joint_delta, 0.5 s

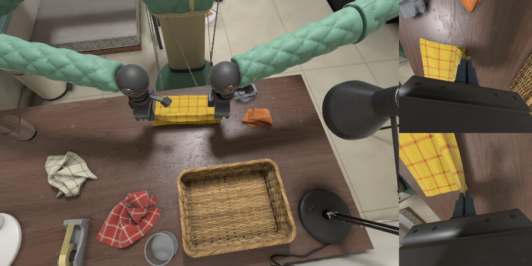R joints 88 46 -101 122 -98 80 -7, 630 -140 82, 0 0 -100, 99 -11 -1, 3. L joints 93 42 -106 119 84 -76 -19, 647 112 83, 0 0 -100, 99 -11 0, 2. Torso joints 589. Base. Camera 997 16 740, -40 2 -92, 9 100 -1

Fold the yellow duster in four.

R489482504420504490439497 L490467499412510513445499 T497 B500500500
